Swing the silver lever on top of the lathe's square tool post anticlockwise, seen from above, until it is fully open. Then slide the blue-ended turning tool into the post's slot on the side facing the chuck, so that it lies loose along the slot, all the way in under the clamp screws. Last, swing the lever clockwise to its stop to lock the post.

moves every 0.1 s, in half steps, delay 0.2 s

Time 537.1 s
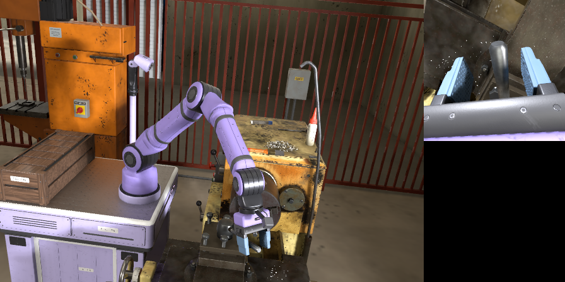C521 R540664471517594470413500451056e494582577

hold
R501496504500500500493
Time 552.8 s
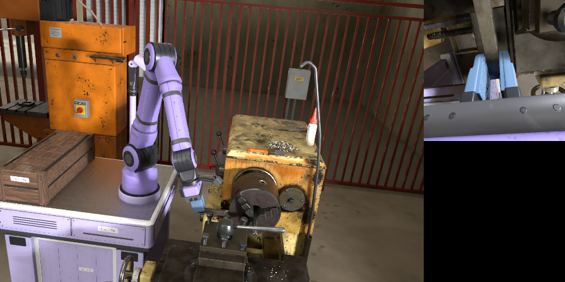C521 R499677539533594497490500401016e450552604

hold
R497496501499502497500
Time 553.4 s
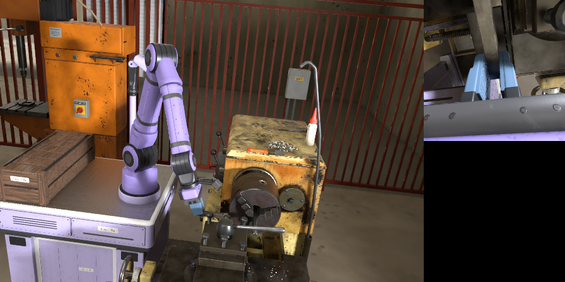C521 R498678538534594496489500401016e452553602

R495522469499500496500
R495522465499500496500
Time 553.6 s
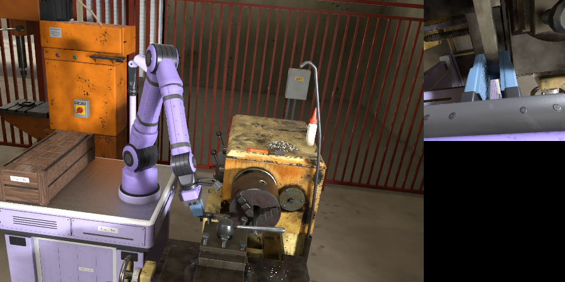C521 R498680537534594496489500401016e452553601

R494516467
R495508471
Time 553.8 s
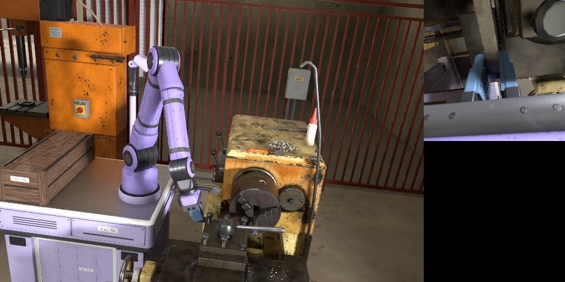C521 R498682533535593496489500401016e454555596

R495506477
R495506484
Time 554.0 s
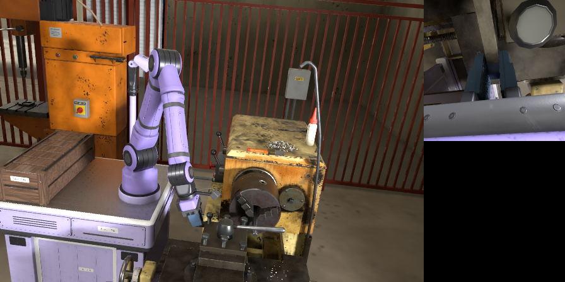C521 R497684529536593496490500401016e456557592

R495502484
R496500480
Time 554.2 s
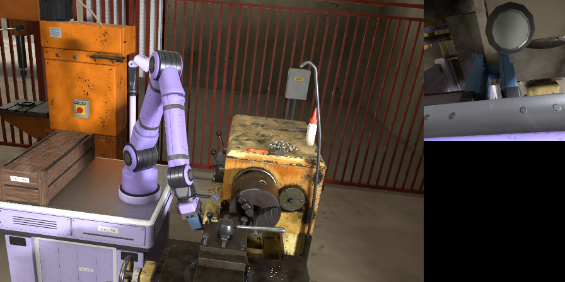C521 R497685526536593496490500401016e457558590

R496498482
R496496486
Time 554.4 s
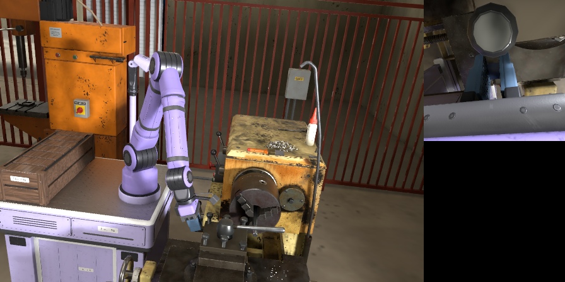C521 R497686524536593496490500401016e458558588

hold
hold
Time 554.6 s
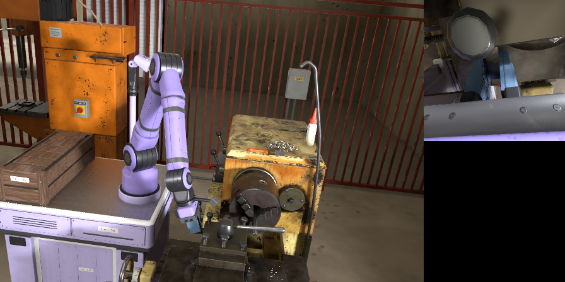C521 R497686522536593496490500401016e459559587

hold
hold
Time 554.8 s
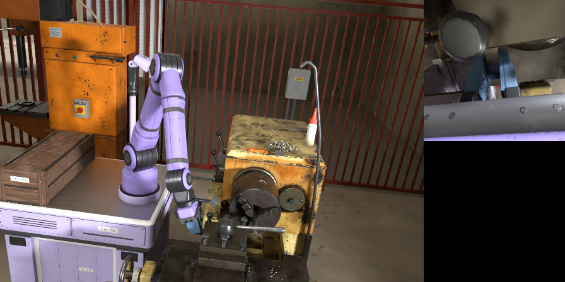C521 R497686521536593496490500401016e459559586

hold
R499496504
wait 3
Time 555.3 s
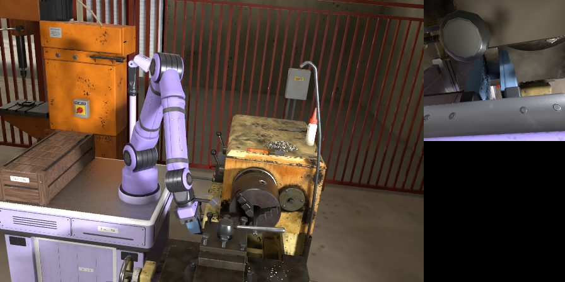C521 R497686521536593496490500401016e459559586

R497498501501500498540
R497498501500500500540
R497496501500500500540
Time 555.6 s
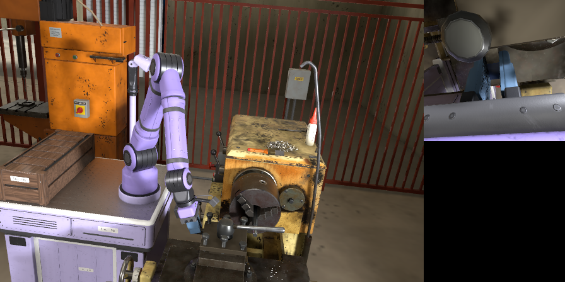C521 R497686522536593496490500401016e459559586

R499496504500500500540
R497498503500500500534
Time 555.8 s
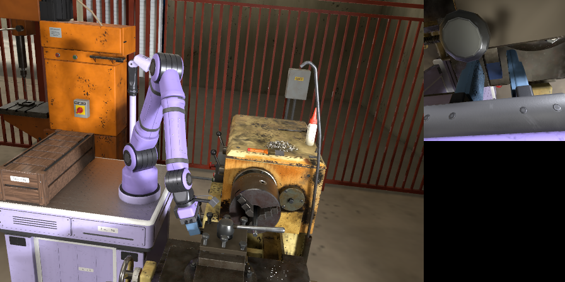C521 R497686521536593496490500401043e459559586

hold
hold
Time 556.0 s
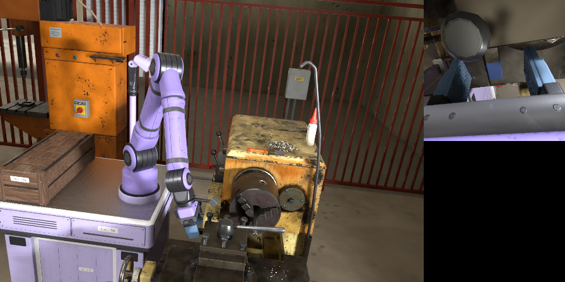C521 R497686522536593496490500401081e459559587

hold
R497496503504506499500
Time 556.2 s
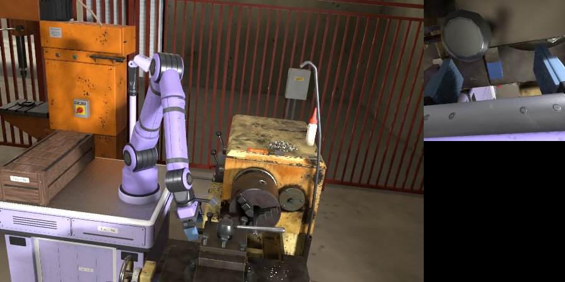C521 R497686522536593496490500401094e459559586

R492492506513516498500
R485488508522526497500
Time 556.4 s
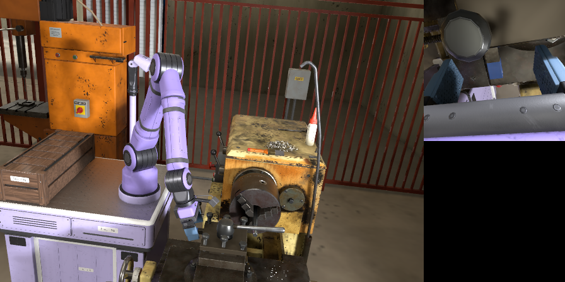C521 R497686522536593497489501401094e459559586

R482484509529534495500
R482482511533536490500
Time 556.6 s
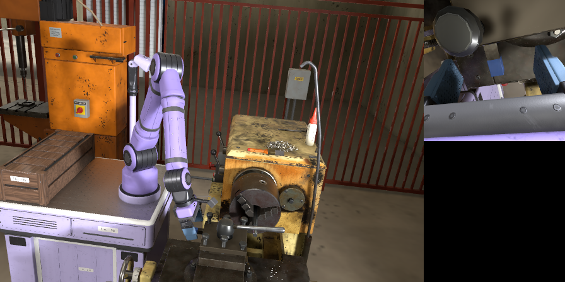C521 R496685522536593500481507402094e459559586

R482482511532538487500
R484482510530538487500
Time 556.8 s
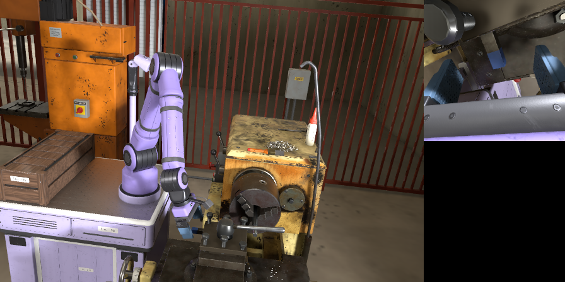C521 R494684523539592506468519407094e458559586

R489484509530538485500
R491486508531538483500
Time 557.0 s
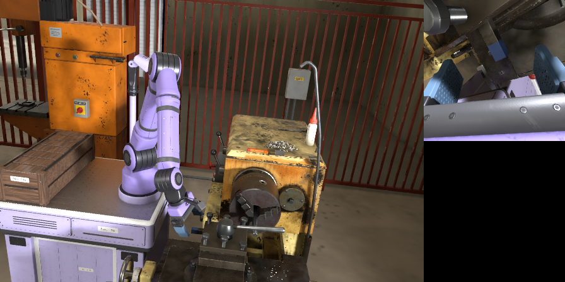C521 R492682524545589510456532416094e457559586

R496486507530538485500
R501486504528540484500
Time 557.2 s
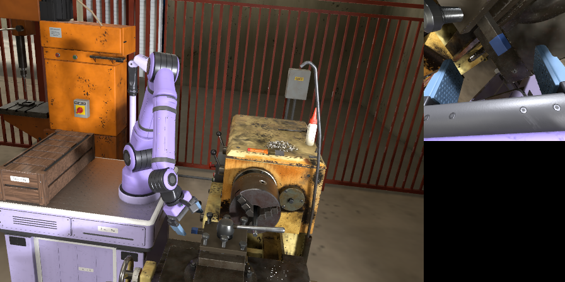C521 R491680525552584513447544427094e456559585

R504488506527538482500
R506490506527538482500
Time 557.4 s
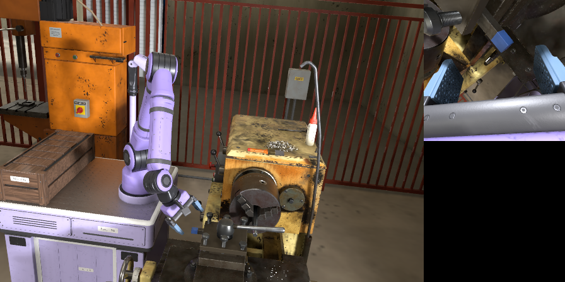C521 R491679525559579514440555442094e454559584

R507490504526540479500
R506490502525540477500
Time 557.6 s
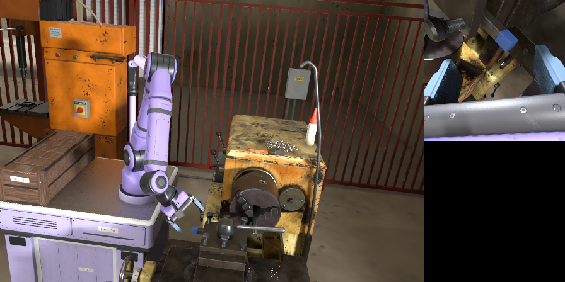C521 R492678526567573513437565457094e453559583

R504490501521540475500
R508488503518538472500
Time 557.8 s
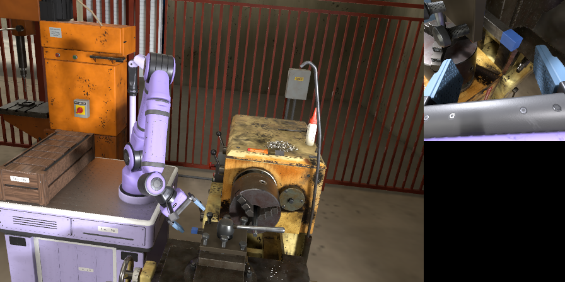C521 R493677526574567509437573474094e453560582

R512488502514538469500
R521490499511530468500
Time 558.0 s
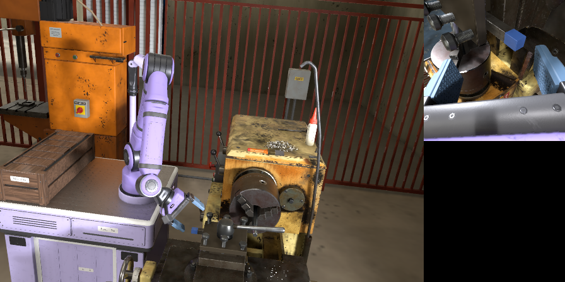C521 R494676526581559502442581489094e452560581

R532490498504514468500
R539490498500504468500
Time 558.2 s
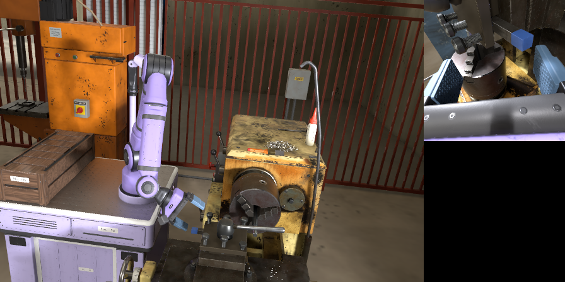C521 R496675526587548493452587502094e451560580

R539490498497502470500
R539492498496500473500
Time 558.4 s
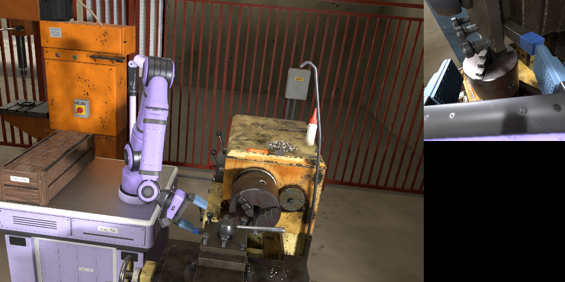C521 R500674525592538490462593504094e452562577

R536494499497500478500
R536496499498500480500
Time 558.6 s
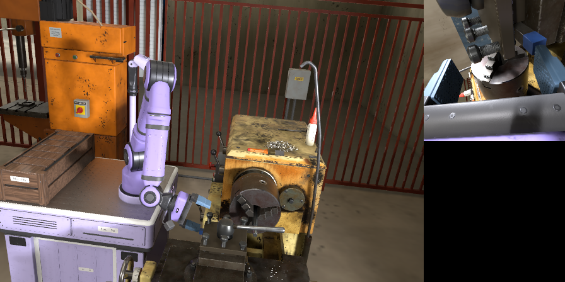C521 R504673524596527489473596503094e455564573

R534496499497500482500
R530496497498500487500
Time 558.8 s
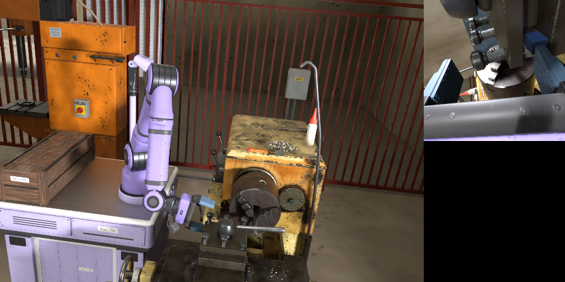C521 R509673524597520489480598502094e457567569

R523496499499500489500
R514496502499500491500
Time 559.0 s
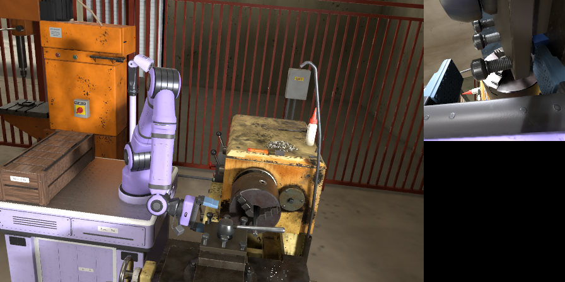C521 R512673523598514489486599501094e459569567

R504496501
hold
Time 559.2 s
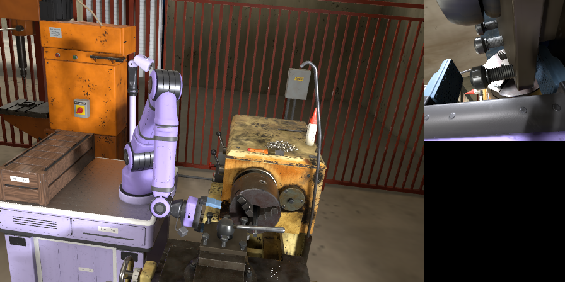C521 R515673523599510489490600501094e460571565

hold
hold
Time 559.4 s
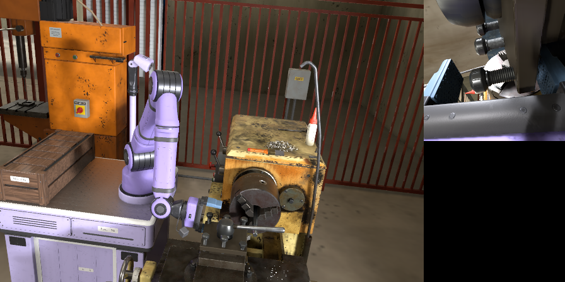C521 R515673523599509489491600501094e461571565

R484498505501500509500
R467500506501500517500
R451500507501500521500
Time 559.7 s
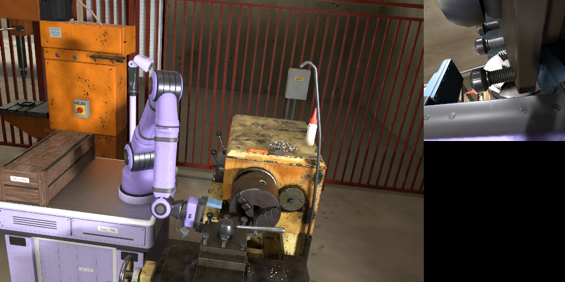C521 R515673523599509489491600501094e461571565

R447498508504498527500
R450488505499492534500
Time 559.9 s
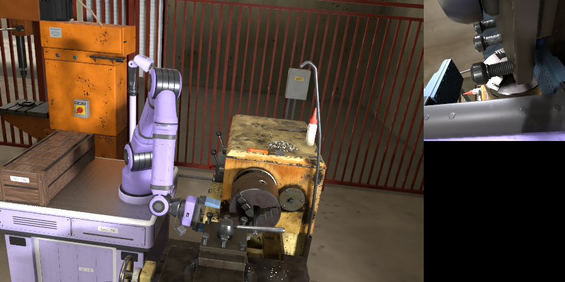C521 R512673524598515489485599501094e459569567

R458476501496482539500
R469464498492476537500
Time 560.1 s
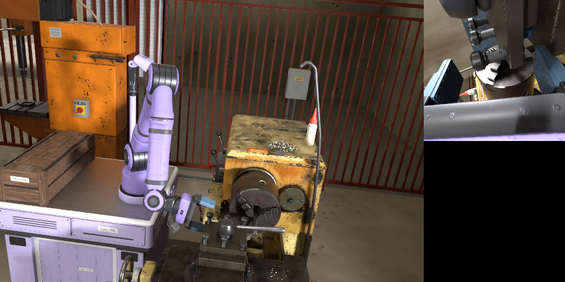C521 R506673524596525490475597503094e456566571

R478456495488472536500
R486454491486468537500
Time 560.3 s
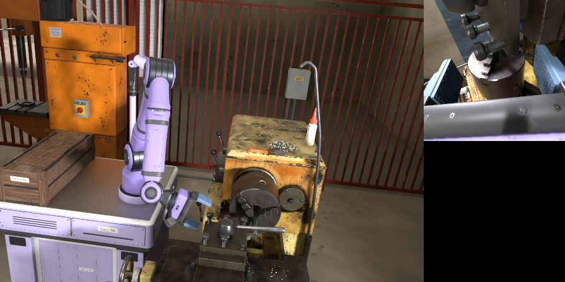C521 R502671524592539496461592499094e453561578

R490456491484468535500
R498458487481470534500
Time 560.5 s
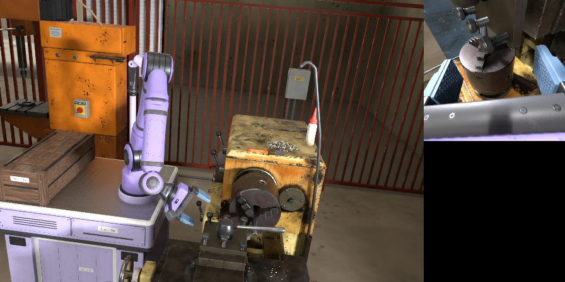C521 R499666524586551503450586491094e450558584

R508462484479468531500
R523470482478466529500
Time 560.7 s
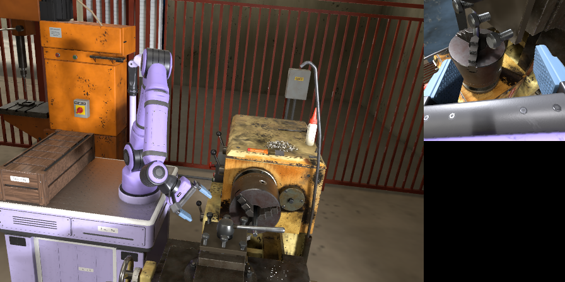C521 R498662522577563510440577479094e449556589

R533476477476466528500
R544478475473466525500
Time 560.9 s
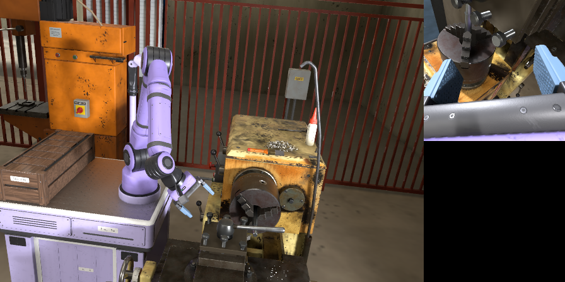C521 R499658520568572513435567466094e449555592

R553480473472466520500
R557482473473466518500
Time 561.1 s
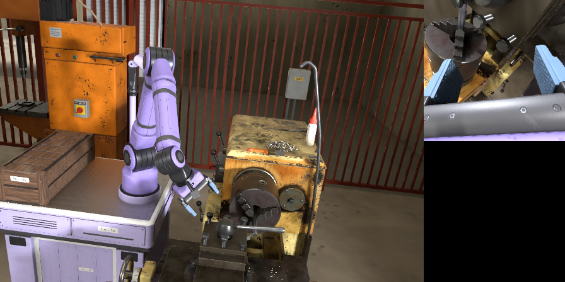C521 R503655518558581514433556451094e451555592

R561484469471468518500
R568486466468466515500
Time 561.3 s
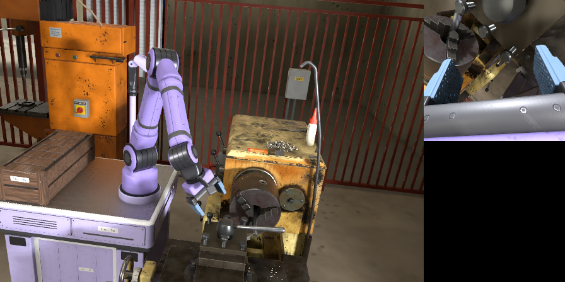C521 R509653514549586512436545437094e455556592

R575488464467468512500
R581494464470472509500
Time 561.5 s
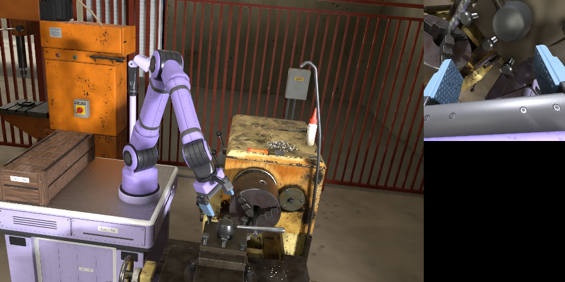C521 R516652510541591509442533425094e459558591

R585502465473476506500
R583510466480482504500
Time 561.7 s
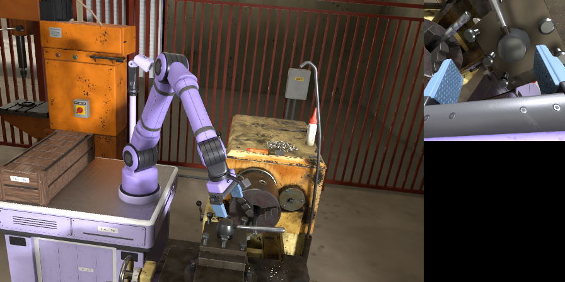C521 R524650506536593502451520415094e464560589

R582516468485488501500
R579524471489492501500
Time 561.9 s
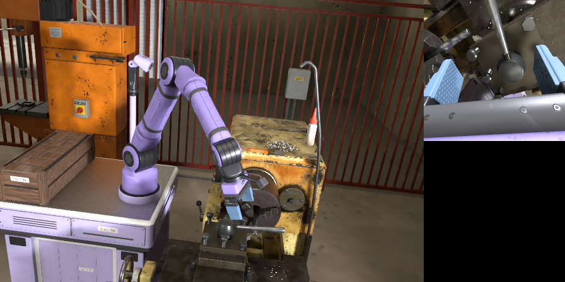C521 R534651502533594496460510409094e470563587

R569530474492494499500
R554536482
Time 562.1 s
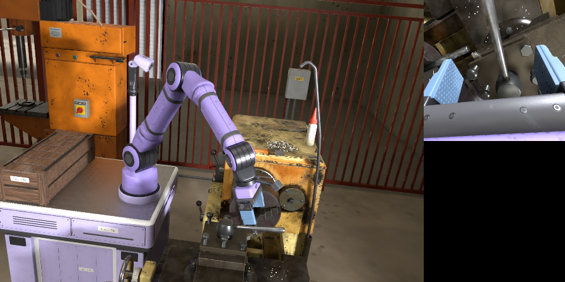C521 R543653498532594492464504407094e476567584

R535538488496500499500
R518532496498500499500
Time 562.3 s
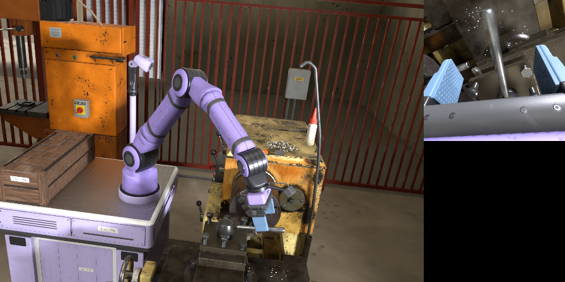C521 R552656495532594490467501406094e482572580

R509522499
R502508501
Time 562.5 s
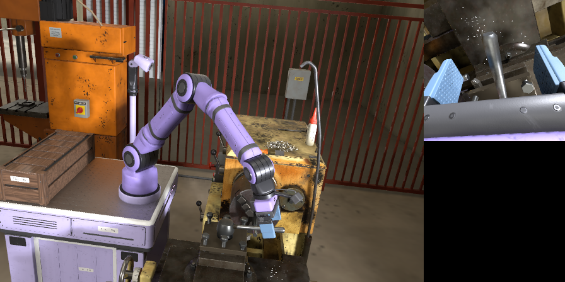C521 R556661493532594489467500406094e485575578

hold
hold
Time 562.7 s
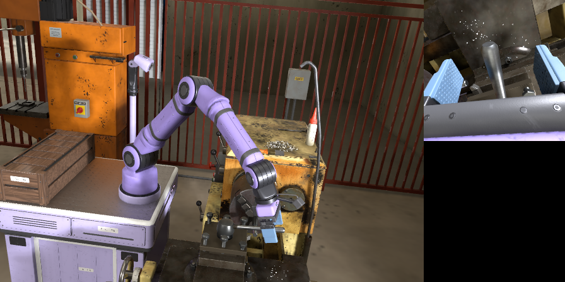C521 R558664493532594489467500406094e487576577

hold
hold
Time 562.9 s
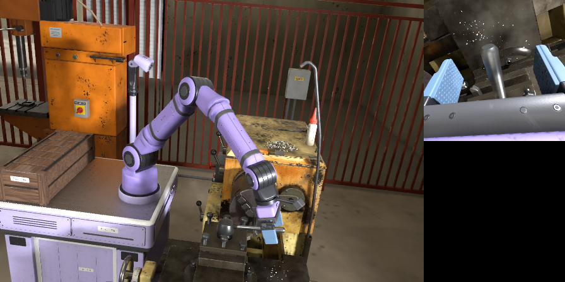C521 R558664493532594489467500406094e487577577

R499496502500500500460
R499496502500500500460
R497498503500500500460
R497498503500500500460
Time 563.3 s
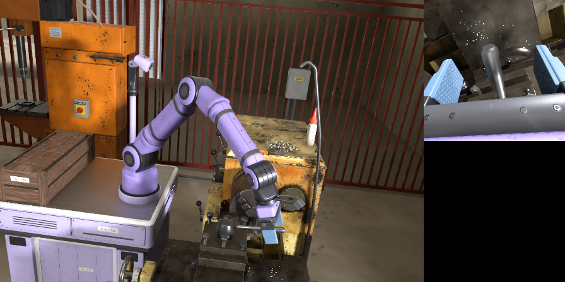C521 R558664493532594489467500406084e487577577

R497496501500500500460
R499496502500500500478
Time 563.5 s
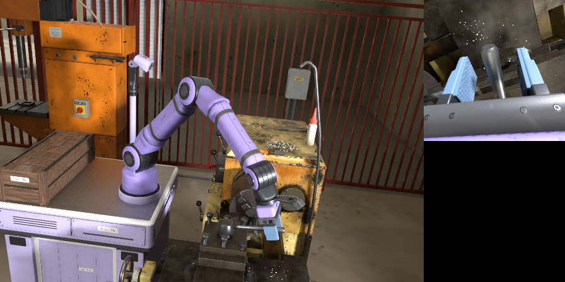C521 R558664493532594489467500406044e487577577

R499496504
hold
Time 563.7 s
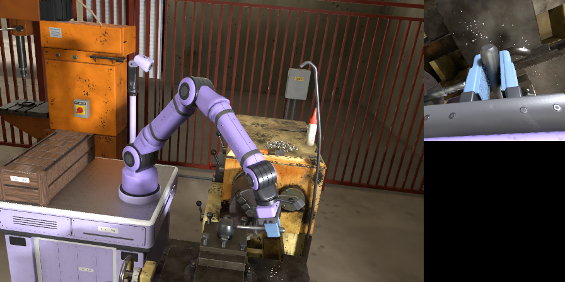C521 R558664492532594489467500406017e487577577

R496496494498506499493
R488496479498518499500
R479496462500530500500
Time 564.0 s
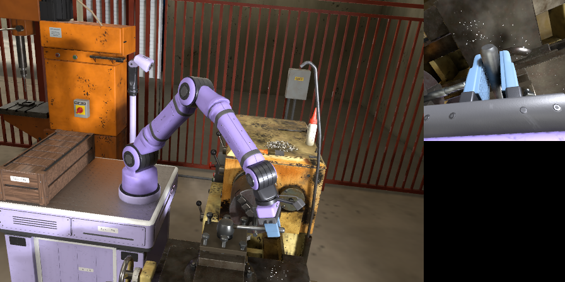C521 R558664492532594489467500406017e487577577

R470496450500540500500
R461496445498544499500
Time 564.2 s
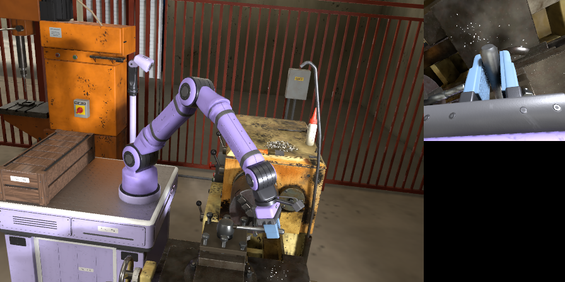C521 R557664490531594486459500409017e488577577

R456496448498546499500
R450496452500546500500
